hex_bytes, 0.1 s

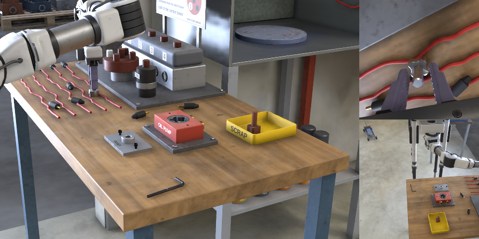R -258 486 1577, 0 100 1, 27 1 -96, 30. Base. Camera 528, 0 36 93, 100 -1 0

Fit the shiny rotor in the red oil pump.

800800800800800800B90800800800
